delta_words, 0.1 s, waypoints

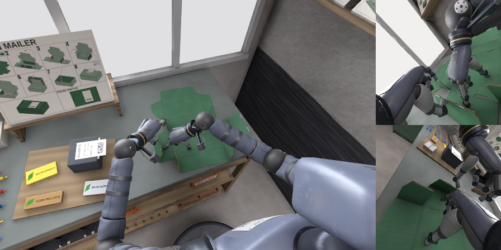R 5 798 445, 0 100 0, -100 0 -3, 73, tips 15 -13 123, 16 106 124, 6 43 74, -10 40 66, -21 39 60. L -72 722 478, 22 88 41, -42 47 -78, 35, tips 18 -13 116, 15 -85 117, 6 -43 74, -10 -40 66, -22 -39 59. Base. Camera 810, 6 81 59, 100 -7 0

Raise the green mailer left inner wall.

R down 12 tipright 1 close 15t500505502i500499500m499500500r500500500l500500500 L left 2 down 6 away 1 tipaway 0 open 13t495514500m500500500r500500499l500500500 B500500500
